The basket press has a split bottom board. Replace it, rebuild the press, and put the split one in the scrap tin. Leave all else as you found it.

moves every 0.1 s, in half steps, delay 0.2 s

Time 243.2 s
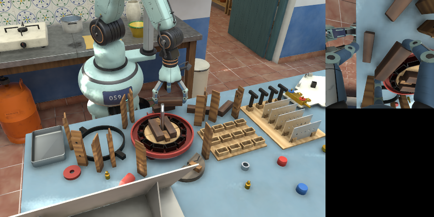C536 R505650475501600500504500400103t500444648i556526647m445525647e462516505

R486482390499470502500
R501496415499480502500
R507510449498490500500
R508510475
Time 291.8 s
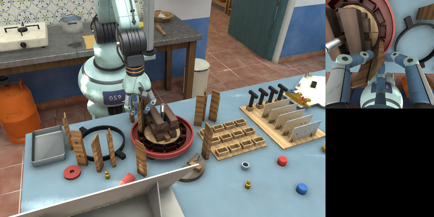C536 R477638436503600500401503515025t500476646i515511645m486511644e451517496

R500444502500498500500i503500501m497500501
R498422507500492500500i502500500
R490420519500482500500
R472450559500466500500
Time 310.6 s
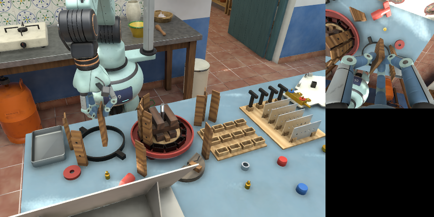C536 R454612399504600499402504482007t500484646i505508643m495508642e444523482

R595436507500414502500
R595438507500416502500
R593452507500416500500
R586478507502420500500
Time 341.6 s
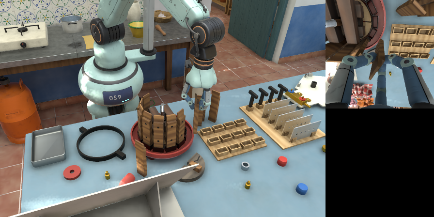C536 R525627428498600499599502487007t500485646i506508642m496509642e475530486

R482516503
R494504501
R498500500500500502500
R500500500
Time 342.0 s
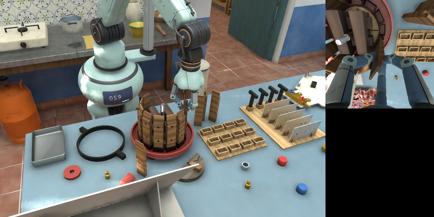C536 R518630430498600500599502485007t500485646i506508642m496509642e470527489

hold
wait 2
R500502500
R500508500500504502500
R500510502502506501500
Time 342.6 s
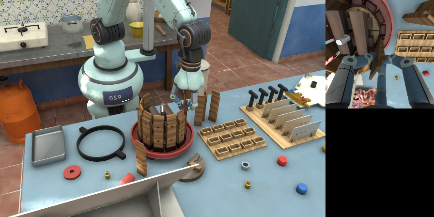C536 R518630430497600500599503485007t500485646i506508642m496509642e470527488

R500510502502506501500
R500512500
R500512500
R500512500
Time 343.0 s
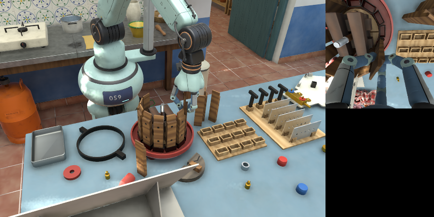C536 R518632430496600501598504482007t500485646i506508642m496509642e471528487

R500512500
R500512500
R500510500
R500510500
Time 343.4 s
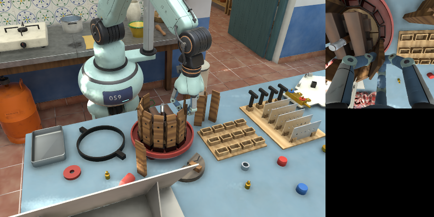C536 R518635430496600502598504481007t500485646i506508642m496509642e472529487

R500512500
R500510500
hold
hold
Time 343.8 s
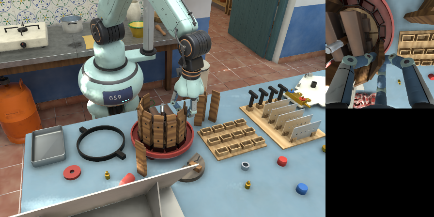C536 R518637430496600502598504481007t500485646i506508642m496509642e472530486

Rt500525485i478483481m522483481
Rt500509496i492494495m508493495
R500500502t500499500i501500500m499500500
Rt500497500i503501500m497501500
R500500500t500495500i504502500m496502500
Rt500493500i508503502m490503502
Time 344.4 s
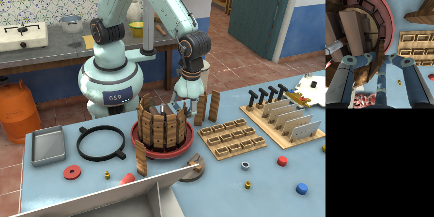C536 R518638430496600502598504481011t500483646i508509643m495509643e472530486

Rt500493500i510502503m487503503
Rt500496500i509502503m488502503
Rt500499500i506501502
Ri504501501m496500501
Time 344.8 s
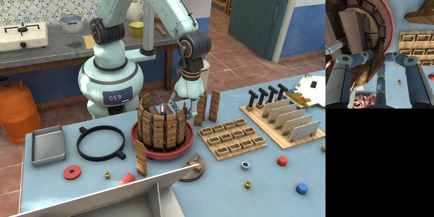C536 R518638430496600502598504481026t500475646i516512645m485512645e472530486

R500496500
R500476500
R500452500i501500500
R501430504
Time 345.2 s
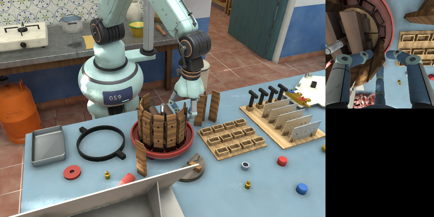C536 R518637430496600502598504481032t500475646i520512646m480512646e472530486

R507420511500498500500
R528446544
R552484582500498502500
R563512599500498502500
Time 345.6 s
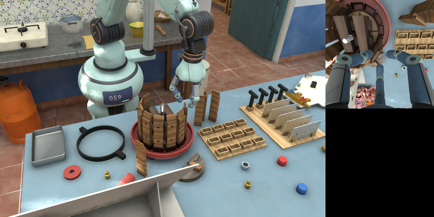C536 R519622432496600501598504482033t500475646i521512646m479512646e469525490

R563526599500496500500
R560532596
R556530589500498500500
R542522568
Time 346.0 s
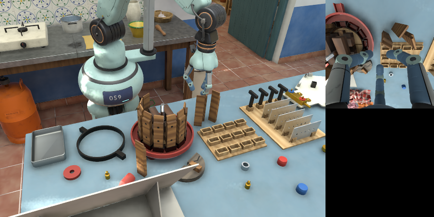C536 R533625453495600501599505484033t500475646i521512646m479512646e473523498

R528514546
R514508523
hold
hold
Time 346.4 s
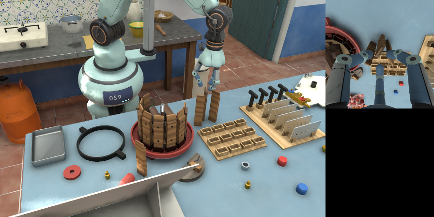C536 R540629466495600500599505484033t500475646i521512646m479512646e477523502

hold
R500522500
R500546500
R500556500
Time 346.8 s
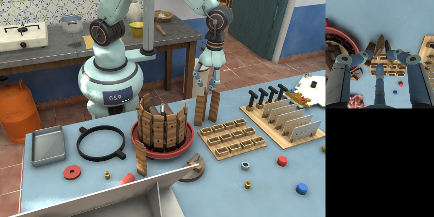C536 R541629466495600501599505484033t500475646i521512646m479512646e478523503

R502556500
R500552500
R500546500t500505500i496498500m503498500
R500528500
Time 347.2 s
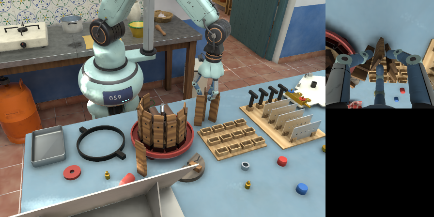C536 R541642466495600501599505484033t500475646i521512646m479512646e482527500

hold
Rt500505500i496497500m503498500
Rm503498500
Rt500505500i496497500
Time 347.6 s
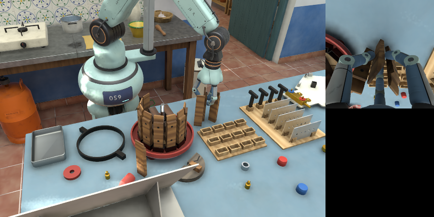C536 R541647467495600501599505484025t500480646i518511646m482511646e485529498

Rt500501500i500499500m499500500
Rt500513494i485491491m514491492
R500496500t500524485i471483478m529483479
R500480500500498500500t500533477i464478467m537478468
R494462501500496500500i473479473m528480474
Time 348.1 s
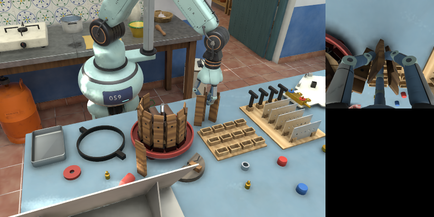C536 R541647467495600501599505484019t500483647i514509646m484510646e484529498

R466454511500486500500i473479473m526480474
R433454519500476500500
R402462521502472500500
R388472508502470500500t500531479
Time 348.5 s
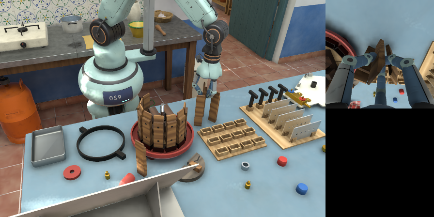C536 R538640467495600500599505490007t500485645i505509642m494508642e480525501

R412472463500466500500
R452468419500466500500
R508472397500468500500
R548482397500470500500
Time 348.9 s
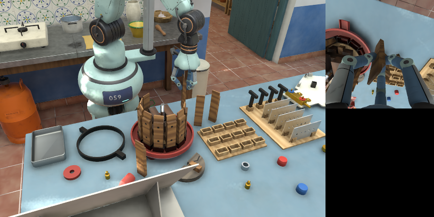C536 R518633467497600499599503513007t500485646i504509642m494508642e464516506

R534496415500478500500
R498506435498486500500
R473516459
R468522479498498500500
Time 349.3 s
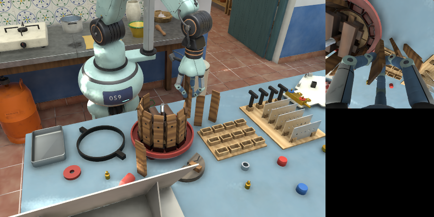C536 R522629446498600500594502533008t500485646i504509642m494508642e468521497

R479516491
hold
hold
hold
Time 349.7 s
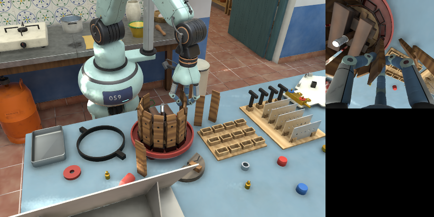C536 R517632440498600499593503536007t500485646i504509642m494508642e468523494

R500504502
R500508502
R502510501498498500500
R502510501
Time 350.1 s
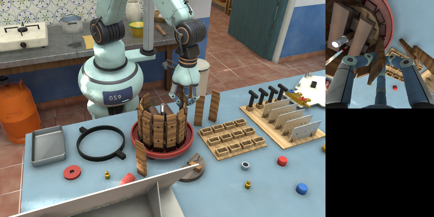C536 R517633440497600499593503536007t500485646i504509642m494508642e468523494

R500512500
R500512500
R500510500
R500510500
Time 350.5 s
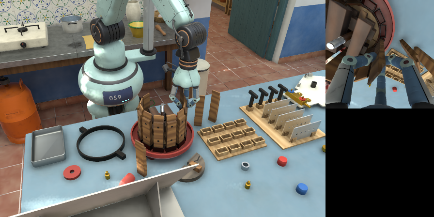C536 R517636441497600498593503537007t500485646i504509642m494508642e469523494

R500512500
R500512500
R500510500
R500510500
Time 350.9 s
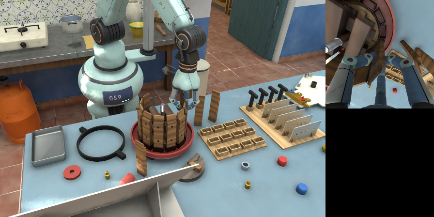C536 R517638441497600498593503537007t500485645i504509642m494508642e469524493

R500510500
R500506500
hold
hold
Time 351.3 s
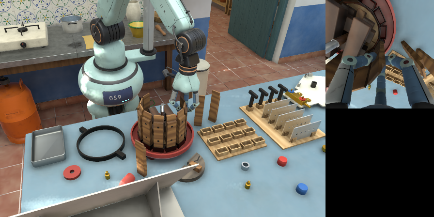C536 R517640440497600498593503537007t500485645i504509642m494508642e470525492

R500500500
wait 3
Rt500524485i479484481m521484482
Rt500509496i492494495m508494495
R500502500t500499500i501500500m499500500
Rt500497500i503501500m497501500
R500502500500500502500t500495500i504502500m496502500
Rt500493500i510503502m492502502
Rt500493500i512502503m490502503
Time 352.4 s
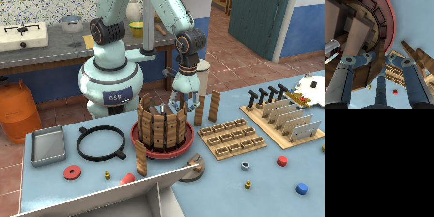C536 R517640441497600498593504537013t500482646i506510642m492510642e470525492

Rt500496501i511502504m491502504
R500494500i507501503m493501503
R500472500i504500502
R500446500i503500501
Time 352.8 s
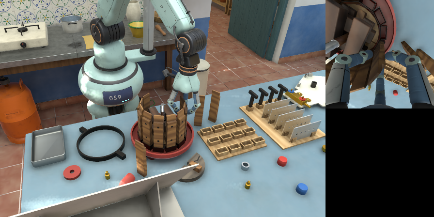C536 R517640440496600498593504537029t500475646i518512645m482512645e471525492

R500422500500498500500i502500500m498501500
R505410505500492500500
R531420525500476500500
R561446546500460502500
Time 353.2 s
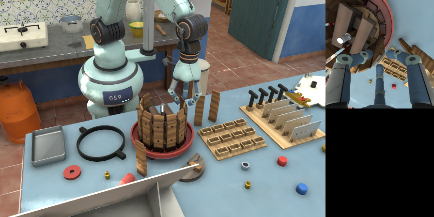C536 R517627440497600498592504538033t500475647i521512647m479512647e467522495

R586492562500458502500
R598532570500462502500
R597550570500466500500
R589548566500470500500
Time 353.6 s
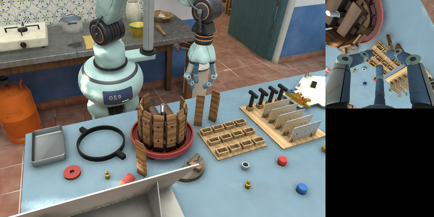C536 R531619451496600497579505562034t500475647i521512647m478513646e469520501

R569538550500476500500
R546526534501484498500
R523514517501492498500
hold
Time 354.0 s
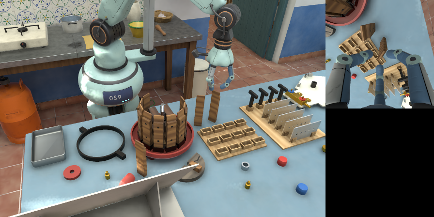C536 R549629464496600496564506577034t500475647i521512647m478513646e481526502

hold
hold
R500520500
R500540500
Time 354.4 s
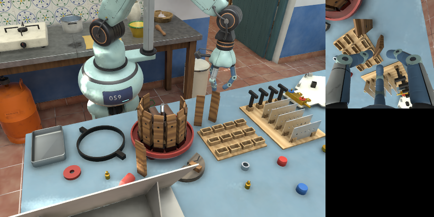C536 R550629465497600496562505578034t500475647i521512647m478513646e483527502

R500550498
R500550498
R500546500
R500540500t500506500i496498500m504498500
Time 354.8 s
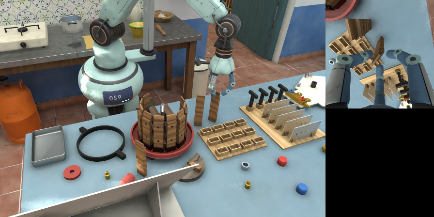C536 R550638465497600496563505578034t500475647i521512647m478513646e486529501

R500524500
Rt500506500i496498500m504498500
Rt500506500i496497500m504497500
Rt500506500i496497500m504497500
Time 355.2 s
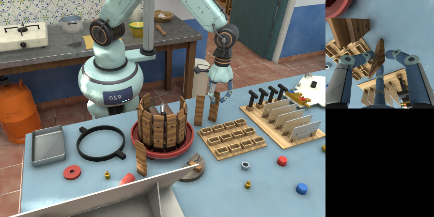C536 R550645465497600496563505578026t500480647i519511647m481511646e488532499

Rt500504500i496497500m504497500
Rt500507496i492495496m508495496
Rt500520488i477486484m522486485
Rt500531479i466479470m534480471
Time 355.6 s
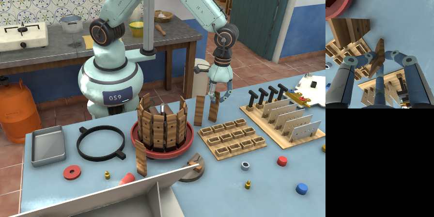C536 R550645465497600496563505578021t500483648i516510647m484510647e488532499

Rt500533477i468478469m532479469
Rt500533477i473479473m527479473
hold
R500496500t500532478
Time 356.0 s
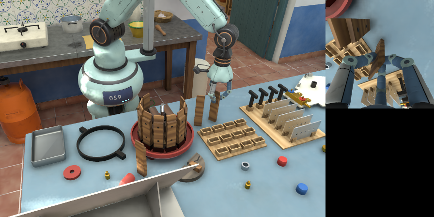C536 R550645465497600496563505578008t500485646i505509642m495509642e488532499

R498478500
R493458506
R472448526
R441450542
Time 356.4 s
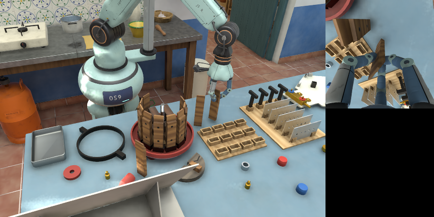C536 R550642465497600496563505578008t500485646i505509642m494509642e488531499

R407454532502500500500
R386462505
R387468461502500500500
R401472427
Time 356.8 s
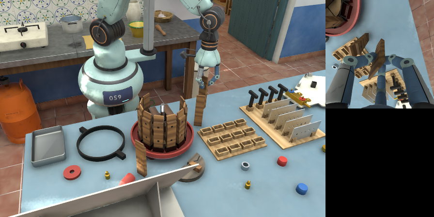C536 R538632471498600496562504578008t500485646i505509642m494509642e475521506

R424486414502500501500
R442500418
R459516436
R471522458
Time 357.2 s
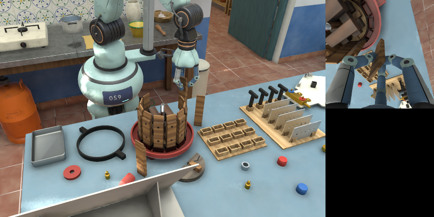C536 R517627459499600498563502578008t500485646i505509642m494509642e462515506

R484516479
R494506493
hold
hold
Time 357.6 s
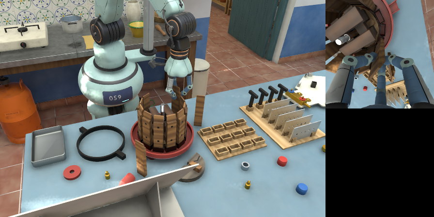C536 R510630449498600498562502578008t500485646i505509642m494509642e462517501

hold
R500504500
R500510500
R500512500498498500500
R500512500
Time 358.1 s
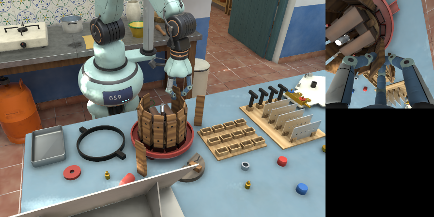C536 R510631449498600498562503578008t500485646i505509642m494509642e462517501

R500510502
R500512500
R500512500498500499500
R500512500
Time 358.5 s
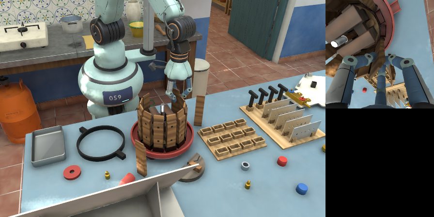C536 R510633449498600497562504579008t500485646i505509642m494509642e463518500

R499510502
R500510500500498500500
R500510500
R500512500
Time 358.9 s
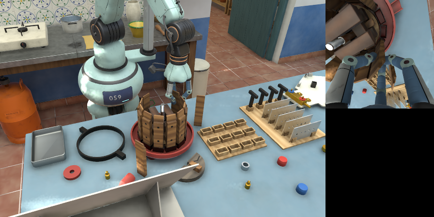C536 R510636449499600496562504579008t500485646i505509642m494509642e463518500

R500508500498500500500
hold
hold
hold
